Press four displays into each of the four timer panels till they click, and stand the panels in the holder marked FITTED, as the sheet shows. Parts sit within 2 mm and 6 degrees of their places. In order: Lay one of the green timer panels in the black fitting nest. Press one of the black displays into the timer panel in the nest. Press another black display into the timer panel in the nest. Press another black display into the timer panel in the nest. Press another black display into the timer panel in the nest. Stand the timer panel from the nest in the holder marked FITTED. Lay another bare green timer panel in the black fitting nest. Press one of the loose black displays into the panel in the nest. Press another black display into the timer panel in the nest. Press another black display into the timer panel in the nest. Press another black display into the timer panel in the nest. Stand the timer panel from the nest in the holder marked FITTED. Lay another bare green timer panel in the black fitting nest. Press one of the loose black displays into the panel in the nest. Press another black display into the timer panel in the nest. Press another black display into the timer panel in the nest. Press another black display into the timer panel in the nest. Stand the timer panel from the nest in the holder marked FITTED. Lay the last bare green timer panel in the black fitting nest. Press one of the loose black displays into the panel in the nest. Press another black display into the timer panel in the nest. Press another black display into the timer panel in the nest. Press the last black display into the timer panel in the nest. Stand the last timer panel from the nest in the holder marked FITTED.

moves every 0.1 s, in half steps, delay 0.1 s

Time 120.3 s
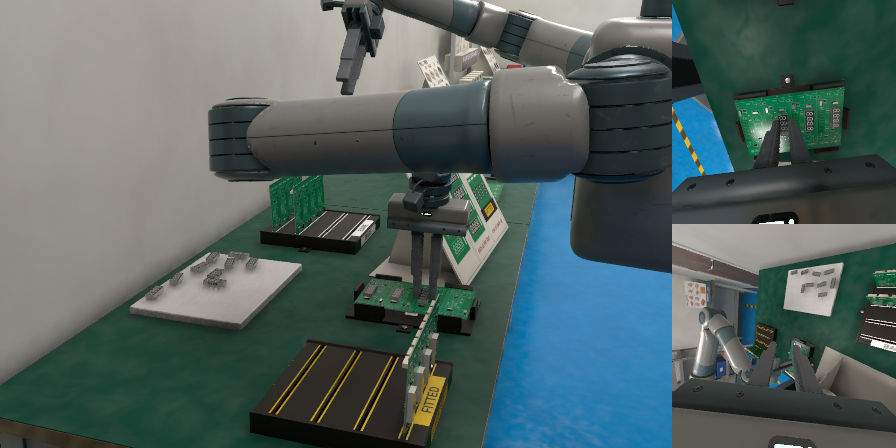C517 R505540590477571433523571567030e601518633 L539622527502599510405499530015e473542467

L500504490494500499500
L501506494491500501500
L502508496485502503500
L502508496483502504500
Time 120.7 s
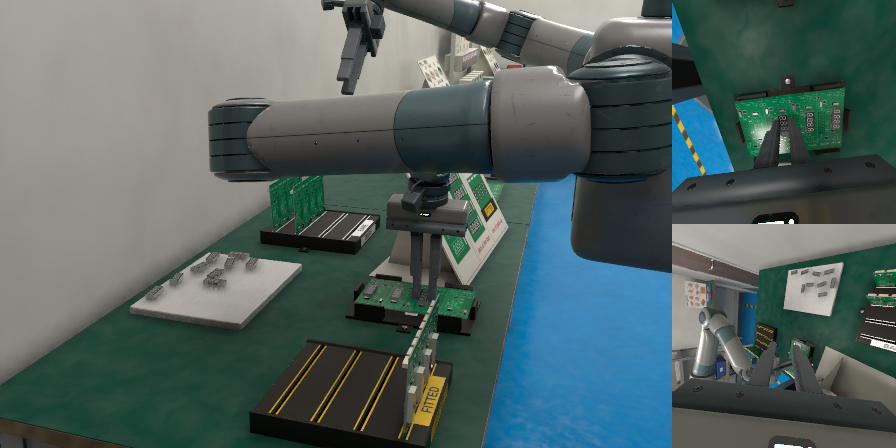C517 R505540590477571433523571567030e601518633 L539622527501600507405499530015e474542469

hold
L502504496
hold
L502504496497500500500
